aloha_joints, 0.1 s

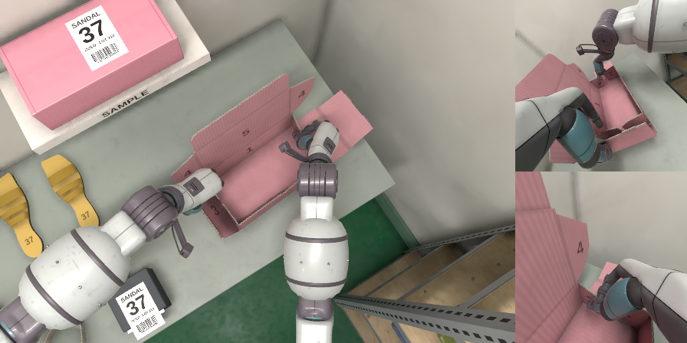R joints 22 19 28 85 0 -65 55, 664 -672 57, 42 16 -89, 27 -96 -4, 0, tips 41 52 153, 31 66 149, 8 44 93. L joints 80 -3 -93 70 68 -48 2, 634 -363 146, 8 6 -99, -28 96 4, 26, tips 21 -24 153, 23 -85 155, 9 -55 86. Torso joints 569. Base. Camera 392 -375 1245, 21 -12 -97, -49 -87 0
[1.391, -0.056, -1.621, 1.221, 1.189, -0.838, 0.034, 0.22, 0.021, -0.024, 0.153, 0.023, -0.085, 0.155, 0.009, -0.055, 0.086, 0.377, 0.328, 0.493, 1.477, 0.004, -1.138, 0.951, 0.00, 0.041, 0.052, 0.153, 0.031, 0.066, 0.149, 0.008, 0.044, 0.093, 0.569, 0.000, 0.000, 0.000]

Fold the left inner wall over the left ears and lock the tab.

[1.399, -0.012, -1.607, 1.284, 1.179, -0.833, 0.054, 0.33, 0.021, -0.015, 0.153, 0.021, -0.097, 0.155, 0.008, -0.055, 0.088, 0.376, 0.320, 0.502, 1.453, 0.012, -1.116, 0.960, 0.00, 0.043, 0.074, 0.143, 0.030, 0.052, 0.142, 0.008, 0.044, 0.095, 0.567, 0.000, 0.000, 0.000]
